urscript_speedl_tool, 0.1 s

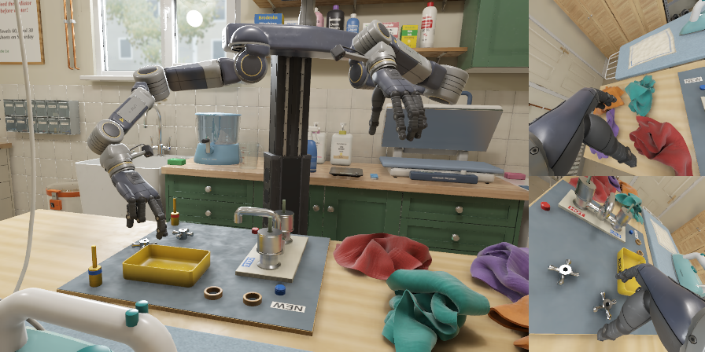R -275 285 824, 0 100 0, 84 0 -54, 96, tips 15 -10 123, 24 102 125, 6 104 125, -10 40 66, -21 39 59. L 266 42 783, 0 100 0, -28 0 96, 96, tips 15 12 123, 21 -106 124, 4 -106 125, -13 -107 122, -28 -104 102. Base. Camera 352, 0 18 98, 100 -3 0

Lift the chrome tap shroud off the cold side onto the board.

speedl(in_tool([0.027, 0.126, -0.090, 0.00, 0.00, 0.00]), a=5) # right
rq_move(65) # right
set_thumb([0.008, 0.015, 0.005]) # right
set_index([0.000, 0.000, 0.000]) # right
set_middle([0.000, -0.014, 0.000]) # right
set_ring([0.000, 0.000, 0.000]) # right
set_little([0.000, 0.000, 0.000]) # right
speedl(in_tool([0.000, 0.000, 0.000, 0.00, 0.00, 0.00]), a=5) # left
rq_move(0) # left
set_thumb([0.000, 0.000, 0.000]) # left
set_index([0.000, 0.000, 0.000]) # left
set_middle([0.000, 0.000, 0.000]) # left
set_ring([0.000, 0.000, 0.000]) # left
set_little([0.000, 0.000, 0.000]) # left
set_base([0.000, 0.000, 0.00])
